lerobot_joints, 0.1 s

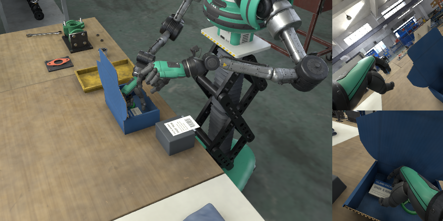R joints 28 10 -47 84 12 -54 59, 511 73 48, 1 45 -89, 100 -2 0, 43, tips 15 7 124, 15 86 126, 6 43 74, -10 40 65, -22 39 60. L joints 3 62 -6 121 43 -29 22, 526 251 282, 57 -21 -79, -74 27 -61, 34, tips 15 -23 124, 24 -71 125, 7 -71 125, -10 -40 66, -21 -40 60. Torso joints 384. Base. Camera 884 1063 893, -36 -69 -63, -89 46 0
{"right_j1.pos": 27.6, "right_j2.pos": 9.7, "right_j3.pos": -47.1, "right_j4.pos": 84.5, "right_j5.pos": 12.3, "right_j6.pos": -53.8, "right_j7.pos": 58.9, "right_grip.pos": 44, "right_thumb_x.pos": 15.1, "right_thumb_y.pos": 6.8, "right_thumb_z.pos": 124.5, "right_index_x.pos": 15.2, "right_index_y.pos": 86.0, "right_index_z.pos": 125.7, "right_middle_x.pos": 6.5, "right_middle_y.pos": 43.0, "right_middle_z.pos": 73.7, "right_ring_x.pos": -10.1, "right_ring_y.pos": 40.4, "right_ring_z.pos": 65.0, "right_little_x.pos": -21.7, "right_little_y.pos": 38.8, "right_little_z.pos": 59.5, "left_j1.pos": 3.1, "left_j2.pos": 62.3, "left_j3.pos": -6.0, "left_j4.pos": 121.4, "left_j5.pos": 42.6, "left_j6.pos": -28.6, "left_j7.pos": 22.1, "left_grip.pos": 35, "left_thumb_x.pos": 15.0, "left_thumb_y.pos": -22.8, "left_thumb_z.pos": 124.4, "left_index_x.pos": 23.6, "left_index_y.pos": -71.5, "left_index_z.pos": 125.5, "left_middle_x.pos": 6.5, "left_middle_y.pos": -71.4, "left_middle_z.pos": 125.3, "left_ring_x.pos": -9.7, "left_ring_y.pos": -40.4, "left_ring_z.pos": 66.2, "left_little_x.pos": -21.1, "left_little_y.pos": -39.6, "left_little_z.pos": 59.6, "t1.pos": 383.7, "forward.pos": 0.0, "left.pos": 0.0, "turn_left.pos": 0.0}

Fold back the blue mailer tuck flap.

{"right_j1.pos": 30.8, "right_j2.pos": 12.9, "right_j3.pos": -47.4, "right_j4.pos": 91.7, "right_j5.pos": 16.5, "right_j6.pos": -60.4, "right_j7.pos": 60.5, "right_grip.pos": 44, "right_thumb_x.pos": 14.8, "right_thumb_y.pos": 6.9, "right_thumb_z.pos": 124.5, "right_index_x.pos": 15.3, "right_index_y.pos": 86.2, "right_index_z.pos": 125.7, "right_middle_x.pos": 6.5, "right_middle_y.pos": 43.0, "right_middle_z.pos": 73.8, "right_ring_x.pos": -10.1, "right_ring_y.pos": 40.7, "right_ring_z.pos": 66.2, "right_little_x.pos": -21.0, "right_little_y.pos": 39.5, "right_little_z.pos": 58.8, "left_j1.pos": 3.2, "left_j2.pos": 62.3, "left_j3.pos": -6.0, "left_j4.pos": 121.5, "left_j5.pos": 42.6, "left_j6.pos": -28.7, "left_j7.pos": 22.1, "left_grip.pos": 35, "left_thumb_x.pos": 15.1, "left_thumb_y.pos": -22.5, "left_thumb_z.pos": 124.4, "left_index_x.pos": 23.9, "left_index_y.pos": -70.7, "left_index_z.pos": 125.7, "left_middle_x.pos": 6.6, "left_middle_y.pos": -71.0, "left_middle_z.pos": 125.4, "left_ring_x.pos": -9.7, "left_ring_y.pos": -40.6, "left_ring_z.pos": 66.2, "left_little_x.pos": -20.9, "left_little_y.pos": -39.6, "left_little_z.pos": 59.7, "t1.pos": 383.4, "forward.pos": 0.0, "left.pos": 0.0, "turn_left.pos": 0.0}
